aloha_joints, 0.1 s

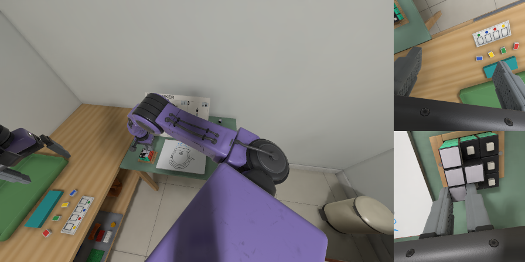R joints 103 -14 -9 65 31 -46 67, 587 -187 824, 0 0 -100, 85 53 0, 20. L joints 148 -5 17 81 17 -79 42, 550 112 1153, 0 0 -100, 0 100 0, 94. Torso joints 821. Base. Head -50 52. Camera 97 -57 1530, 39 -47 -79, -77 -64 0
[2.576, -0.081, 0.300, 1.410, 0.291, -1.382, 0.729, 1.00, 1.795, -0.240, -0.164, 1.128, 0.548, -0.807, 1.161, 0.21, 0.821, 0.000, 0.000, 0.000, -0.876, 0.913]

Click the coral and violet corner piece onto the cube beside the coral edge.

[2.574, -0.082, 0.300, 1.408, 0.291, -1.383, 0.729, 1.00, 1.791, -0.239, -0.165, 1.122, 0.548, -0.808, 1.161, 0.38, 0.821, 0.000, 0.000, 0.000, -0.874, 0.914]
